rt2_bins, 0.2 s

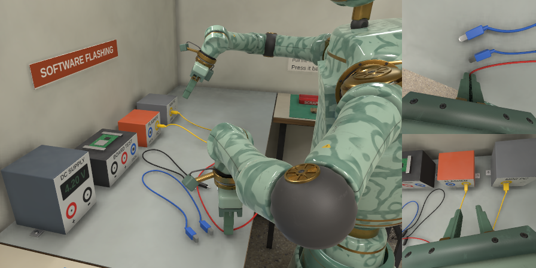R 578 -189 169, 47 11 -88, 21 -98 -1, 30. L 334 282 18, -2 0 -100, 24 -97 0, 3. Base. Camera 244 851 511, 24 -88 -42, -97 -26 0

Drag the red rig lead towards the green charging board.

0 128 128 128 128 128 128 186 127 128 132 128 128 126 255 128 128 128
